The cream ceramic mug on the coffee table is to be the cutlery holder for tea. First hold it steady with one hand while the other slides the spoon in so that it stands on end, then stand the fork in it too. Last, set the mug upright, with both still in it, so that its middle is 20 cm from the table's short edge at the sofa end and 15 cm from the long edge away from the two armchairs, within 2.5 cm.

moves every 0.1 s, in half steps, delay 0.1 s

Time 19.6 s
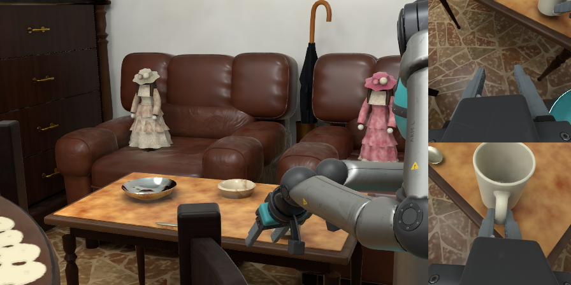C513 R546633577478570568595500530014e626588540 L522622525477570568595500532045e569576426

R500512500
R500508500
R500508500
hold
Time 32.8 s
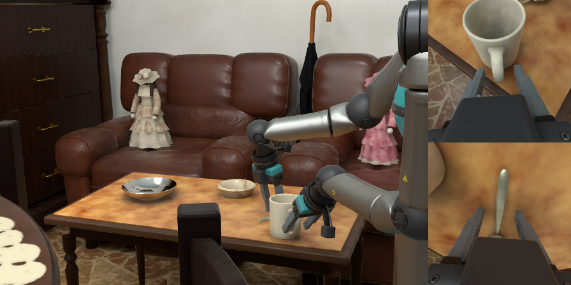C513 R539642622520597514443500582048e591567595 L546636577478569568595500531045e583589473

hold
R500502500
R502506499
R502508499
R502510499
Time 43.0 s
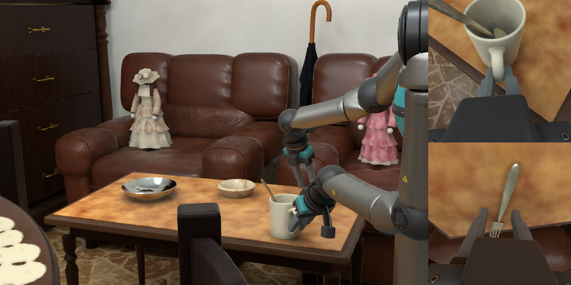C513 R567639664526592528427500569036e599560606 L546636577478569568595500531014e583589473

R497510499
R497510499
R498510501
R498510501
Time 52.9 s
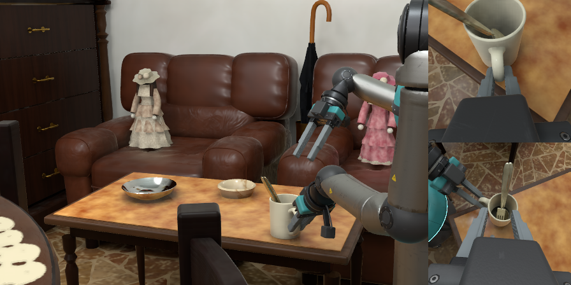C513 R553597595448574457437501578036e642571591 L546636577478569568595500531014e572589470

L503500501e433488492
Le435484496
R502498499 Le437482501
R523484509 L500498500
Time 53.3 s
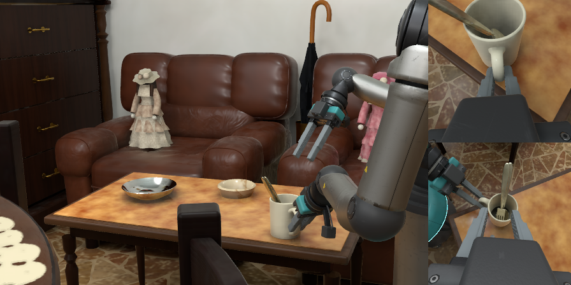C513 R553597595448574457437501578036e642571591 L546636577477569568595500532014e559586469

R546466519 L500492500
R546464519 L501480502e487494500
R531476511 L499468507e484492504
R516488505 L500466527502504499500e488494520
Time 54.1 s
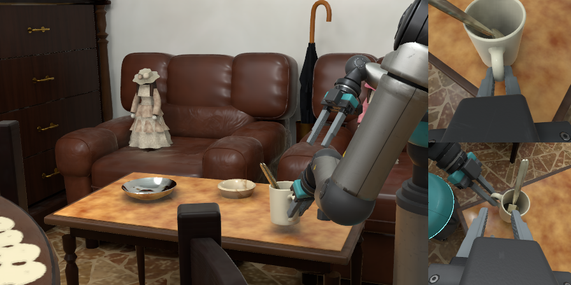C513 R562590598448574457437501578036e648568591 L546629589481570568596499528014e554582483

L490510559504494503500
L494518532504494503500
L498522513
L499522503501498502500
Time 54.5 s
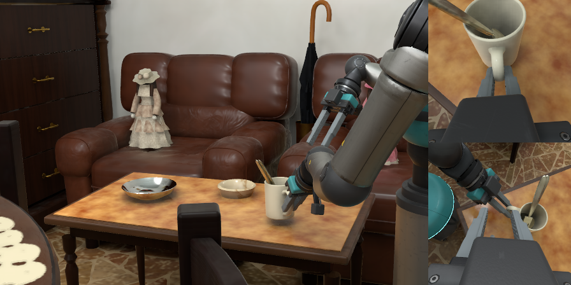C513 R562590598448574457437501578036e648568591 L545632600479570568595499530014e557580492

L500518500e498496505
L500510500503500501500e492496502
L497504499e496500500
hold
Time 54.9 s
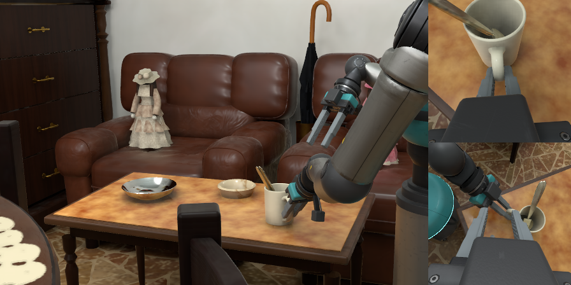C513 R562590598448574457437501578036e648568591 L545636600478570568595500531014e557579493

hold
L500504500500500500526
hold
hold
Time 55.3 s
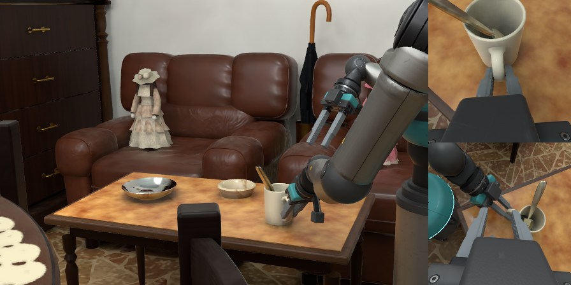C513 R562590598448574457437501578036e648568591 L545636600478569569595500531025e557579493

hold
hold
L499500498
L501498497
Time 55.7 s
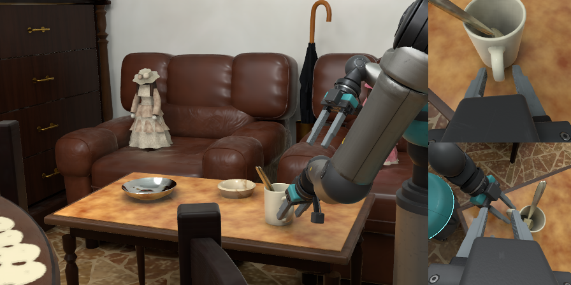C513 R562590598448574457437501578036e648568591 L545636600478569569595500531040e557580493

L503492492
L505486484
L508474473
L511464465
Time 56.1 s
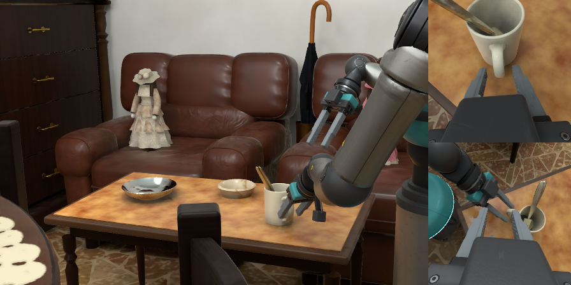C513 R562590598448574457437501578036e648568591 L546634598478569569595500531040e556580491

L515458456
L519454450
L521454446
L521458449
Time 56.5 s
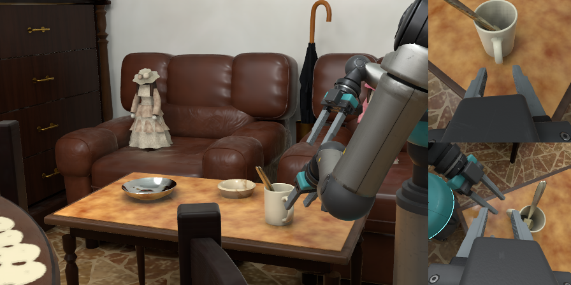C513 R562590598448574457437501578036e648568591 L550623586478569569595500531040e555583478

L515470463
L509484477
L504494491
hold
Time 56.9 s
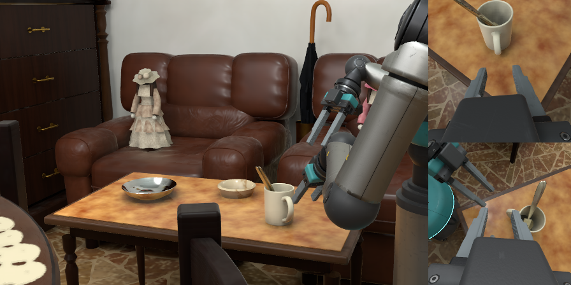C513 R562590598448574457437501578036e648568591 L552619580478569569595500531040e555584473

hold
hold
hold
hold
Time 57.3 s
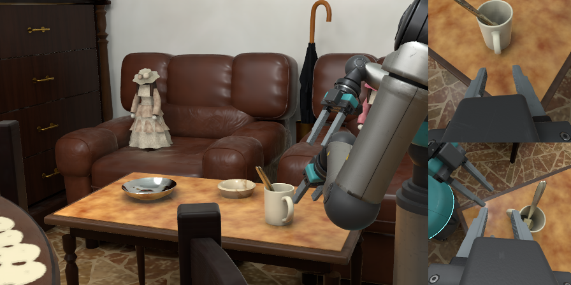C513 R562590598448574457437501578036e648568591 L552619580478569569595500531040e555584473

hold
hold
hold
hold
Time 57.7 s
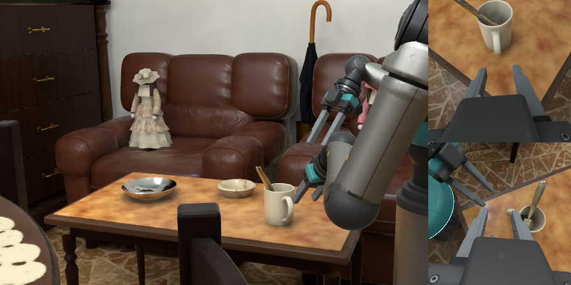C513 R562590598448574457437501578036e648568591 L552619580478569569595500531040e555584473

done
